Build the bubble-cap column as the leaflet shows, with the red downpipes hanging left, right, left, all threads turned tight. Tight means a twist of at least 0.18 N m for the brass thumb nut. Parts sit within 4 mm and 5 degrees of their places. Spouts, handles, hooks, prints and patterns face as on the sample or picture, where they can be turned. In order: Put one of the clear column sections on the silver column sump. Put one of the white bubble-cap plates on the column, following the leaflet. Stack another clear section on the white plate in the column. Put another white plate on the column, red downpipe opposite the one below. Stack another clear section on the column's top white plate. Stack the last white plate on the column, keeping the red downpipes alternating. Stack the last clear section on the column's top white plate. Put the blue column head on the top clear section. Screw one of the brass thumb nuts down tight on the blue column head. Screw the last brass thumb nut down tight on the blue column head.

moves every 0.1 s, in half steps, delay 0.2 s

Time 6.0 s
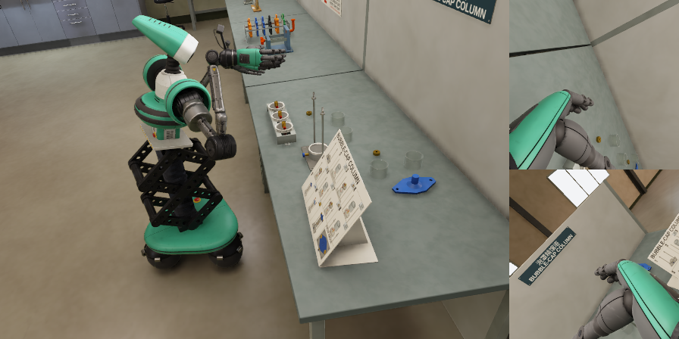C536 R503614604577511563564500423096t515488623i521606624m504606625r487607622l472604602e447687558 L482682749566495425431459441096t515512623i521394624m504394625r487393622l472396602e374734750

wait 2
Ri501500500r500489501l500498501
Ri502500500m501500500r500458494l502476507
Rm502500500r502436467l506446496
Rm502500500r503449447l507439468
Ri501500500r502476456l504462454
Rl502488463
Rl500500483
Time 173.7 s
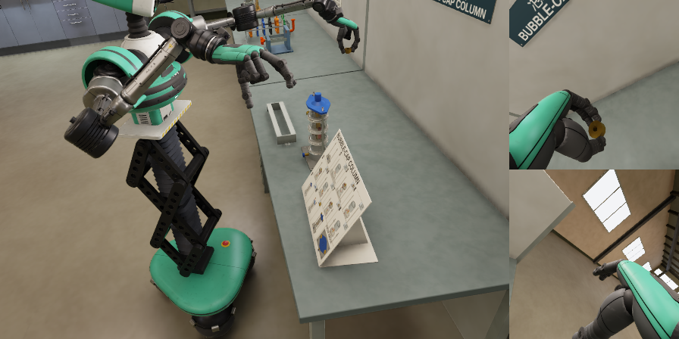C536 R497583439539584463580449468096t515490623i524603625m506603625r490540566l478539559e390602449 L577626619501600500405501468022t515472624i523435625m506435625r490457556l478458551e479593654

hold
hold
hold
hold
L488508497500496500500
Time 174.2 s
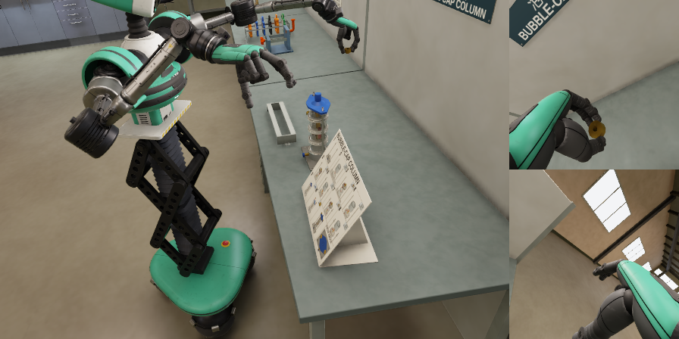C536 R497583439539584463580449468096t515490623i524603625m506603625r490540566l478539559e390602449 L577626619501600500405501468022t515472624i523435625m506435625r490457556l478458551e479591655

L473520492500490500500
L453538486502484500500
L439552481502478500500
L428562478502472502500
L422566475500468502500t500491498i500505499
L420568475500466502500
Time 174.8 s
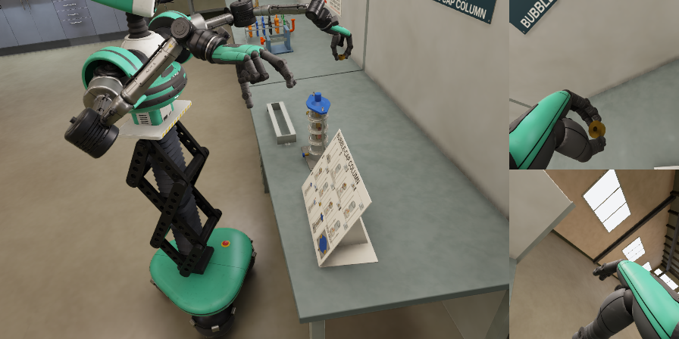C536 R497583439539584463580449468096t515490623i524603625m506603625r490540566l478539559e390602449 L567635616501600501410501457022t515472624i523435625m506435625r490457556l478458551e477594661

L422566477500466502500e497516506
Re504502500 L426562477500470502500e498514502
L434554478500474502500e502516496
L449544484500480502500e502516496
L467526489498486502500
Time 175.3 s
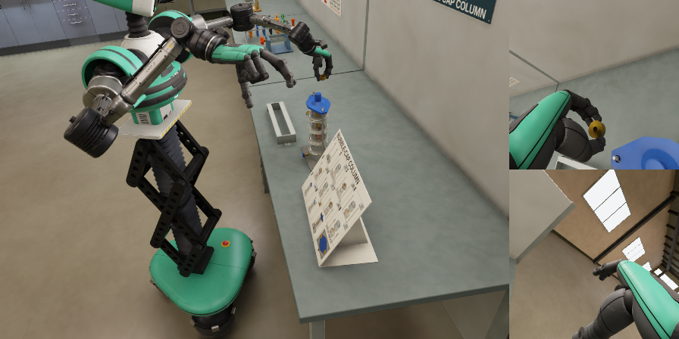C536 R497583439539584463580449468096t515490623i524603625m506603625r490540566l478539559e391602450 L548651611501600500425501434022t515472624i524435625m506435625r490457556l478458551e476599662

L484512495
hold
hold
hold
L500506500498500502500
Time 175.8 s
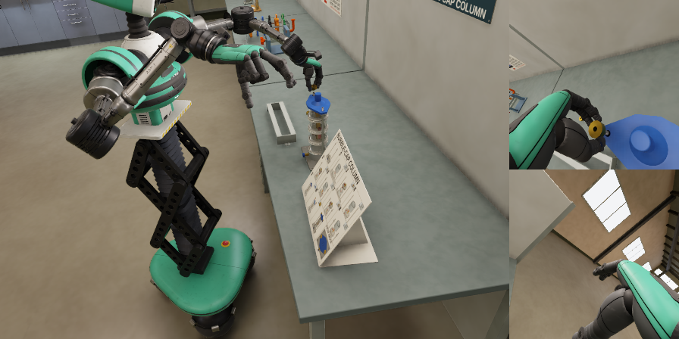C536 R497583439539584463580449468096t515490623i524603625m506603625r490540566l478539559e391603450 L542656609500600500431500428022t515472624i524435625m506435625r490457556l478458551e476600662

L500514500498500504500
L500518500
L500518498
L498518500
L498516500498506500500
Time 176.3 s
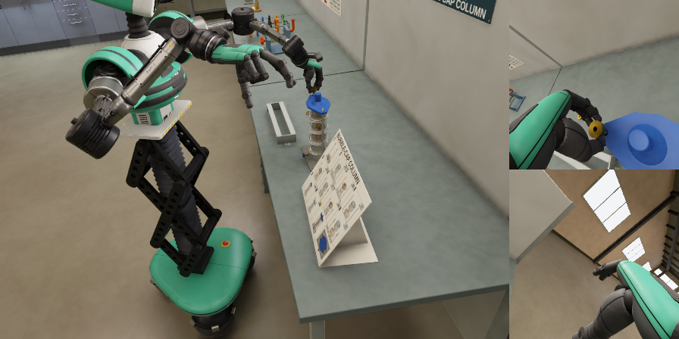C536 R497583439539584463580449468096t515490623i524603625m506603625r490540566l478539559e391603450 L542660608499600498431498428022t515472624i524435625m506435625r490457556l478458551e477601661

L498510502498538500500
L498504502498576498500
L498504504498598498500e454494572
L498502504498596498500
L498502502498562500500
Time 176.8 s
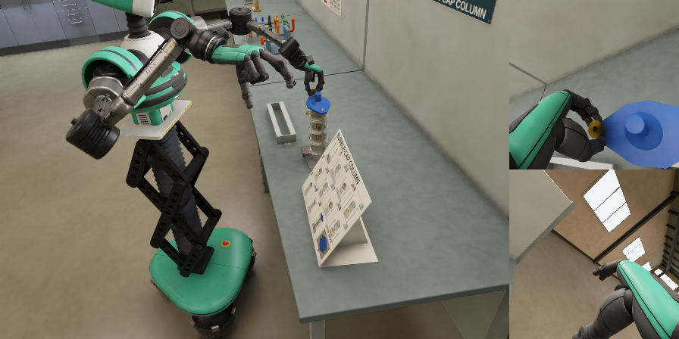C536 R497583439539584463580449468096t515490623i524603625m506603625r490540566l478539559e391603450 L542661608499600498407498462022t515472624i524435625m506435625r490457556l478458551e471602671

L498504502498526500500
L498502500500506500500
hold
L498502502
L500502502t500496499i499503499m500502499
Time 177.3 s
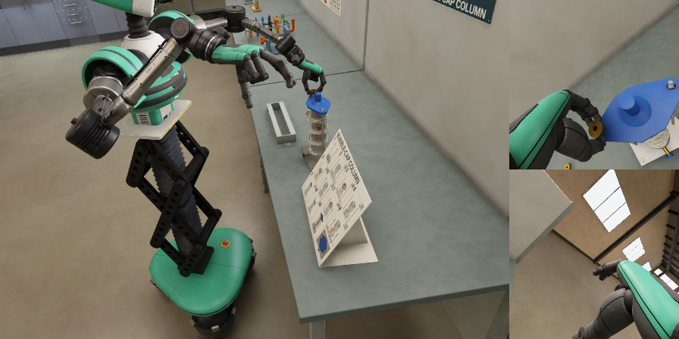C536 R497583439539584463580449468096t515490623i524603625m506603625r490540566l478539559e391603450 L542661608499600498401499489022t515471624i524435625m506435625r490457556l478458551e467602676

L504502500t501500500i500501500m500501500
L508502501502500498500t500501500i500499500m500499500
L514502501t500501500i500498500m500498500
L519502512502500498500t500501500i500497500m500497500
L524502526t500500499i500496500m500496500
L533502533t499503499i500491500m500491500r500500503l500501503
